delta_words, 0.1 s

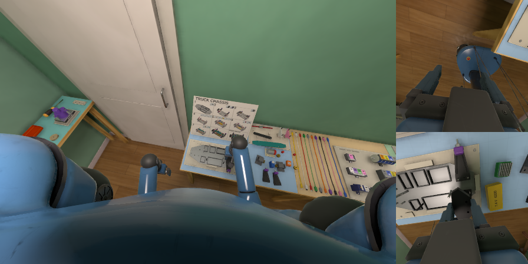R 203 810 272, 1 100 0, 98 -1 -17, 40. L -224 823 185, 0 100 0, 99 0 -11, 94. Base. Camera 1727, 0 87 50, 100 0 0

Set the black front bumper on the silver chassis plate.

R left 62 down 1 away 20 tipleft 1 close 10 L right 0 B500500500
